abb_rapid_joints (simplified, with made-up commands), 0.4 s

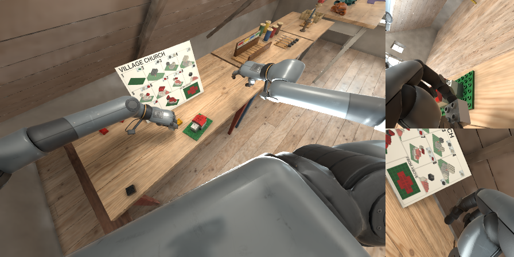R joints -55 84 30 123 38 -14 17, 498 -478 199, 46 -27 -85, 83 47 30, 36, tips 17 10 123, 27 82 125, 6 43 75, -13 41 66. L joints 67 42 -78 102 116 -40 -78, 474 -91 78, 17 -34 -93, 55 81 -20, 14, tips 15 -23 123, 25 -63 125, 6 -44 65, -13 -41 58. Torso joints 602. Camera 113 -30 602, 48 -23 -84, -43 -90 0
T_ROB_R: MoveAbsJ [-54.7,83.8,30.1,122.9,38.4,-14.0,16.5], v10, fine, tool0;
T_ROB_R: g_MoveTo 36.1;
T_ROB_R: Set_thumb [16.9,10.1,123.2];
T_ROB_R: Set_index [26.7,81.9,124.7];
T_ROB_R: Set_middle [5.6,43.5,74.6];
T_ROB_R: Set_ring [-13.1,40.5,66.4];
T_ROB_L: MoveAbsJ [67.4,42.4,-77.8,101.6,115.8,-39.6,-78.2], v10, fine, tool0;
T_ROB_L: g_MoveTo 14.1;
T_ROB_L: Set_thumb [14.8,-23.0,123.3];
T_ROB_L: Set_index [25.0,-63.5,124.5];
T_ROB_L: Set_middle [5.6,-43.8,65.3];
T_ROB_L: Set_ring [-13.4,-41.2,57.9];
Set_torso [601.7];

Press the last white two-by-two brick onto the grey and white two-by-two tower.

T_ROB_R: MoveAbsJ [-54.9,83.9,30.4,123.0,38.5,-13.9,16.5], v10, fine, tool0;
T_ROB_R: Set_thumb [16.2,9.9,123.2];
T_ROB_R: Set_index [26.4,81.6,124.7];
T_ROB_R: Set_middle [5.6,43.5,74.7];
T_ROB_R: Set_ring [-13.3,40.4,65.9];
T_ROB_L: MoveAbsJ [75.7,26.6,-79.6,92.6,114.6,-46.3,-78.7], v300, fine, tool0;
T_ROB_L: g_MoveTo 0.5;
T_ROB_L: Set_thumb [20.2,-48.7,116.0];
T_ROB_L: Set_index [23.0,-39.1,114.3];
T_ROB_L: Set_middle [5.6,-44.8,63.5];
T_ROB_L: Set_ring [-13.4,-42.1,57.0];
Set_torso [600.8];
